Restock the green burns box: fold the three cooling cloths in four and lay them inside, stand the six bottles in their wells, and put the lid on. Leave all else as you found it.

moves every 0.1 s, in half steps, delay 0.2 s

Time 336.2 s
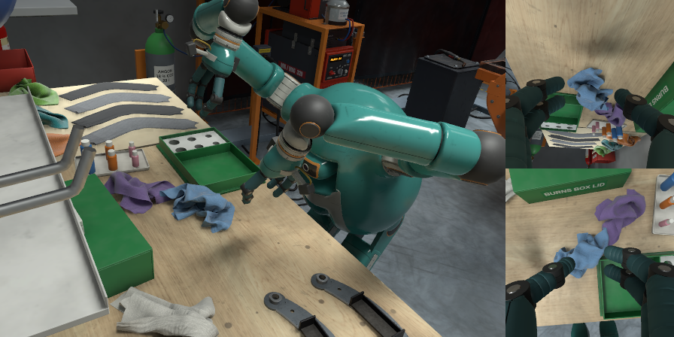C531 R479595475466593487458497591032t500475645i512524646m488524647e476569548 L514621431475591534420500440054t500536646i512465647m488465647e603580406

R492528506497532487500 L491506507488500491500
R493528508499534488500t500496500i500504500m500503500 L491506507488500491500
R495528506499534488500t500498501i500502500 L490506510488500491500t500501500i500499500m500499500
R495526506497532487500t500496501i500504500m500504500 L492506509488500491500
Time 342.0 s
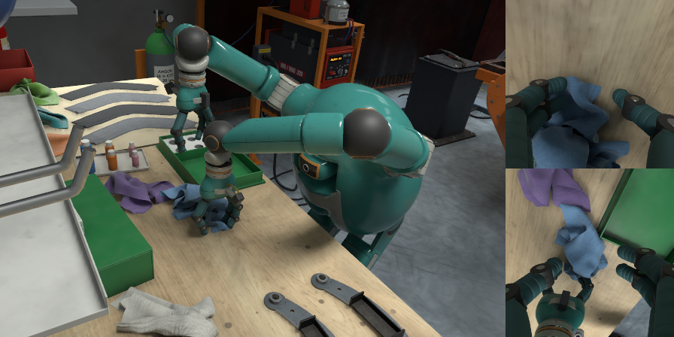C531 R474619481500600500554500584059t500461646i512538647m488537647e467580554 L491660452500600500420500439050t500534645i512467647m488467647e558582424

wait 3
L500502500
L500504500
hold
L500506500t500499500i500501500
Lt500495500i500504500m500503500
Lt500499500i500501500m500500501
Lt500495499i500505500m500504500
Lt500498500i500503500
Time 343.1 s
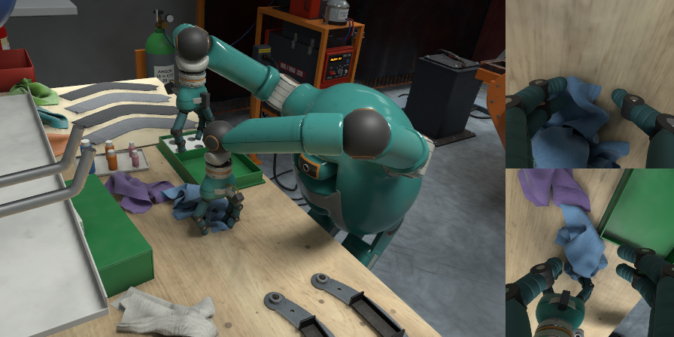C531 R474619482500600500554500584059t500461646i512538647m488537647e467580554 L492660452500600500420500439047t500532645i512468646m488468646e558582424

Lt500496500m500502500
Lt500500501
Lt500498500i500502500m500502500
Lt500494499i500506500m500505500
Lt500498500i500504500m500504500
Li500500501m500500501
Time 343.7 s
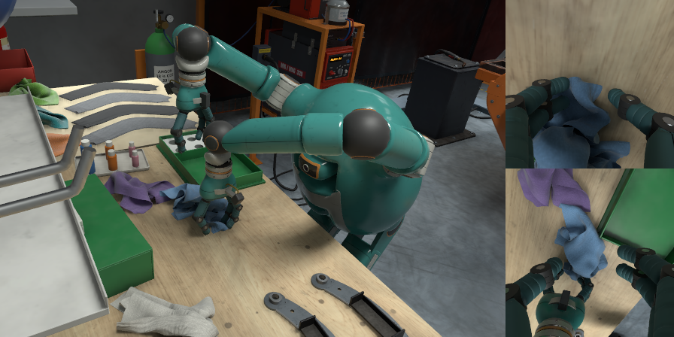C531 R474619482500600500554500584059t500461646i512538647m488537647e467580554 L492660452500600501420500440041t500529645i512471646m488470646e558582424

Lt500496500i500503500m500503500
Lt500498501m500504501
Lt500498500i500503500
Lt500499500i500501500m500501500
Lt500494498i500504499m500504499
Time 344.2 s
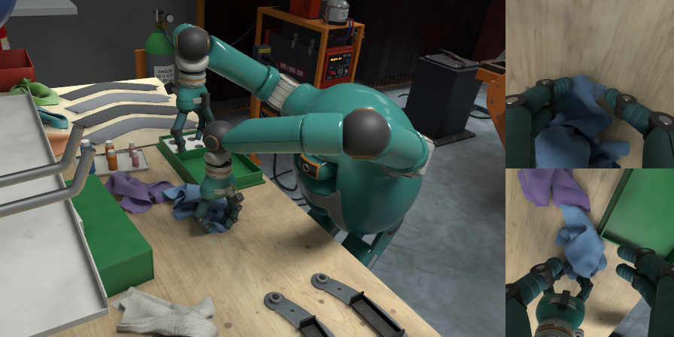C531 R474619482500600500554500584059t500461646i512538647m488537647e467580554 L492660452500600500420500439032t500524645i512475646m488474646e558582424

Lt500498500i500503500m500504500
Lt500497499i500502500m500502500
Lt500494498i500505499m500505499
L500506497t500488496i500508498m500509498
Li500508498
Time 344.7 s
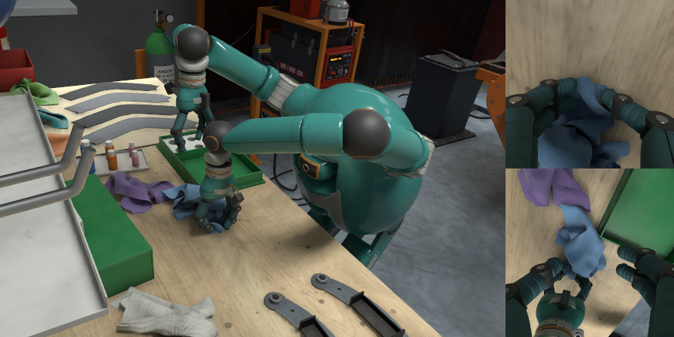C531 R474619482500600500554500584059t500461646i512538647m488537647e467580554 L492660452500600500420500440025t500521645i512478646m488478646e558582424

Li500506499m500507499
L500504500t500495499i500505499m500505499
L500504500t500497500m500503500
L500506500t500500501i500501501m500501501
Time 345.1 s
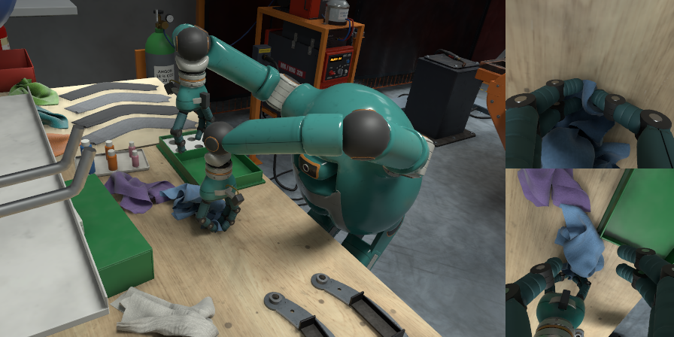C531 R474619481500600500554500584059t500461646i512538647m488537647e467580554 L492661452499600500420500440007t500510641i512486644m488486644e558582424

Lt500502502i500500502m500499502
Lt500503502i500499502m500498502
L499506498t500503502
Lt500501501
Lt500501501
L500506500t500498500i500501501m500500501
Lt500494498i500504500m500503500
Lt500491496i500507498m500506498
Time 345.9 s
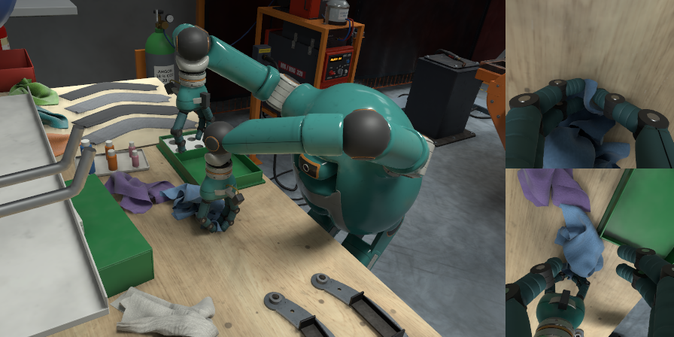C531 R474619482500600500554500584059t500461646i512538647m488537647e467580554 L492660452499600500420500439007t500511644i512487645m488487645e558582424

L499506498t500491496m500506498
L499504498i500506498
Lm500505499
L500506500
hold
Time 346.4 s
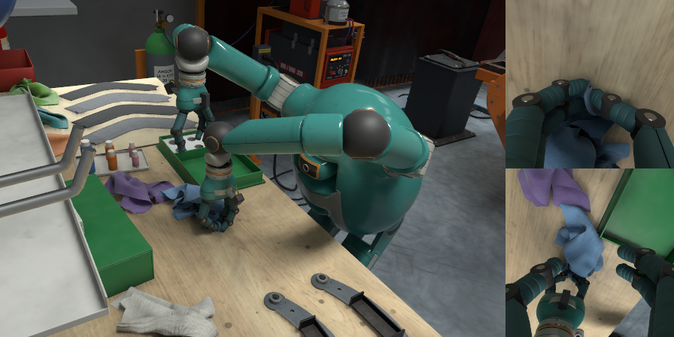C531 R474619482500600500554500584059t500461646i512538647m488537647e467580554 L492661452499600500420500439000t500507643i512491644m488490644e558582424

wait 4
R495500504498502497500 L502494496
R493500508494506495500 L504482492
R490498513491508492500 L507466489t500493497
R488496517489510489500 L512454486m500505498
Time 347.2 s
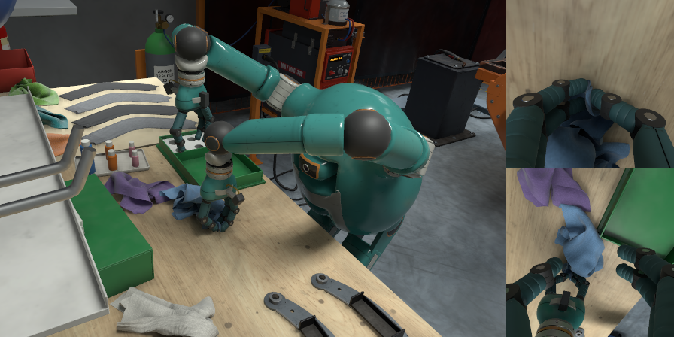C531 R473619482501600498555501583059t500461646i512538647m488537647e467580554 L492660452499600500420500439000t500507643i512491645m488490644e558582423

R488496520486514488500 L512446483
R488498520485514487500 L514442482
R488498517483514485500 L514438482
R487498515485514484500 L514438482
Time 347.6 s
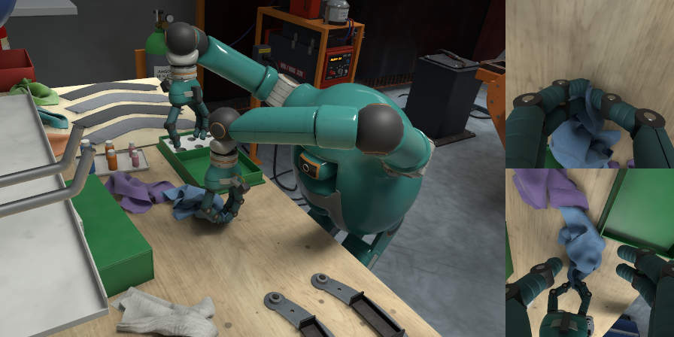C531 R471618485509599489562504578059t500461646i512538647m488537647e464582562 L494649448499600500420499440000t500507643i512490645m488490645e563579422

R488498514485512484500 L513438485498500504500
R491498512485508484500 L515438483497500510500
R493498511485508484500 L515436483496500511500e542470498
R493498511486508485500 L515438483496500511500e537474499
